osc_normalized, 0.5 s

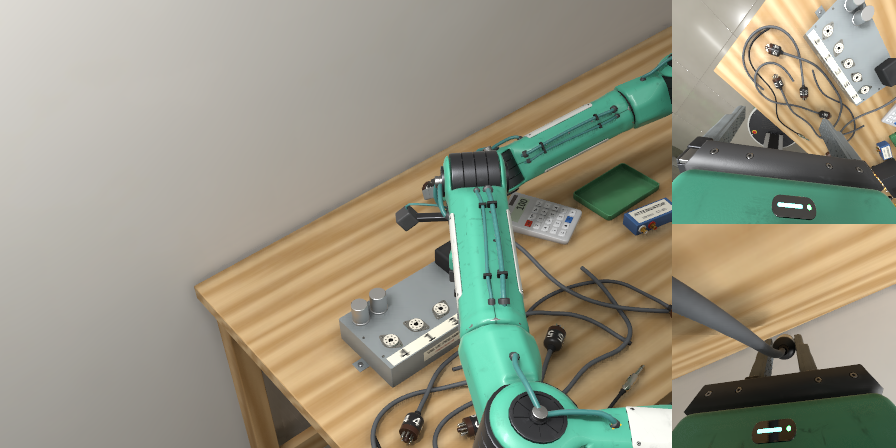R 747 -452 75, 65 -40 -64, 66 72 22, 31. L 578 16 294, 0 0 -100, 0 -100 0, 110. Camera 392 940 1262, 29 -70 -66, -95 -30 -10

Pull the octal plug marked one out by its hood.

[0.018, -0.145, -0.270, -0.401, 0.031, 0.070, 1.00, 0.000, 0.000, 0.000, 0.000, 0.000, 0.000, -1.00]
